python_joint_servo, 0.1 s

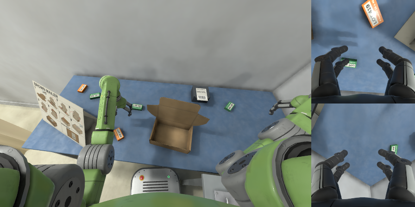R joints 59 23 71 16 57 -144 -39, 356 -652 238, 1 0 -100, 80 60 1, 73, tips 18 -45 147, 18 44 146, -18 45 147, -18 -45 146. L joints 0 -24 87 43 50 -135 -42, 480 195 119, 0 1 -100, 4 100 1, 74, tips 18 45 147, 18 -45 146, -18 -45 146, -18 45 146. Torso joints 734. Base. Head -2 56. Camera 103 -4 768, 56 -2 -83, -3 -100 0
right.servo_j([1.032, 0.404, 1.248, 0.287, 0.998, -2.506, -0.683])
right.gripper.move(0.073)
right.move_thumb(0.018, -0.045, 0.147)
right.move_index(0.018, 0.044, 0.146)
right.move_middle(-0.018, 0.045, 0.147)
right.move_ring(-0.018, -0.045, 0.146)
left.servo_j([-0.006, -0.427, 1.520, 0.758, 0.873, -2.353, -0.731])
left.gripper.move(0.074)
left.move_thumb(0.018, 0.045, 0.147)
left.move_index(0.018, -0.045, 0.146)
left.move_middle(-0.018, -0.045, 0.146)
left.move_ring(-0.018, 0.045, 0.146)
torso.move(0.734)
base.move(0.000, 0.000, 0.000)
head.move(-0.033, 0.978)

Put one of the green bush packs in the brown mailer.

right.move_thumb(0.018, -0.044, 0.147)
right.move_index(0.018, 0.045, 0.146)
left.servo_j([-0.022, -0.370, 1.468, 0.756, 0.874, -2.357, -0.870])
left.move_index(0.018, -0.045, 0.147)
left.move_middle(-0.018, -0.045, 0.147)
left.move_ring(-0.018, 0.045, 0.147)
